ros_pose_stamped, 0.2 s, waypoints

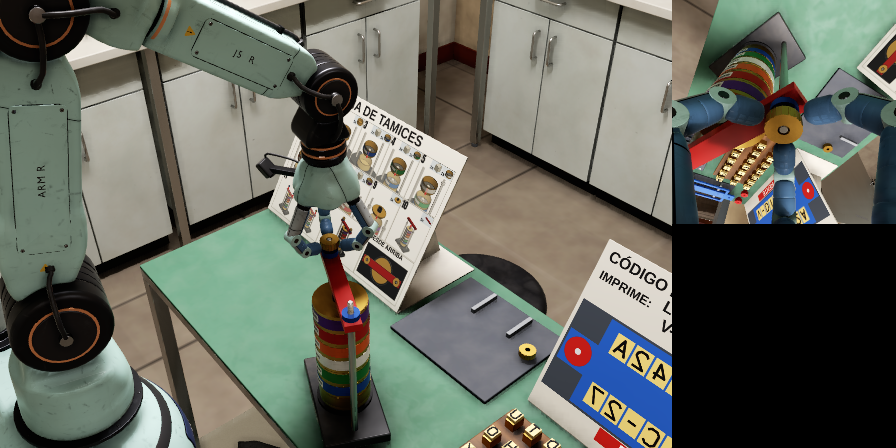R 360 -68 258, 0 -1 -100, 100 1 0, 33, tips 0 -24 132, 21 12 133, -21 12 133. Base. Camera -131 -763 922, 47 65 -59, 79 -61 -4
pose: {position: {x: 0.3600, y: -0.0682, z: 0.2585}, orientation: {x: 0.702, y: 0.712, z: -0.001, w: 0.003}}
gripper: {position: 0.0330}
thumb: {thumb_x: 0.0000, thumb_y: -0.0244, thumb_z: 0.1321}
index: {index_x: 0.0214, index_y: 0.0122, index_z: 0.1327}
middle: {middle_x: -0.0211, middle_y: 0.0124, middle_z: 0.1326}
base: {forward: 0.0000, left: 0.0000, turn_left: 0.000}

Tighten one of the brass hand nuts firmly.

pose: {position: {x: 0.3606, y: -0.0683, z: 0.2585}, orientation: {x: 0.527, y: 0.850, z: 0.000, w: 0.003}}
gripper: {position: 0.0329}
index: {index_x: 0.0213, index_y: 0.0125, index_z: 0.1328}
middle: {middle_x: -0.0211, middle_y: 0.0123, middle_z: 0.1332}
base: {forward: -0.0001, left: 0.0001, turn_left: 0.000}
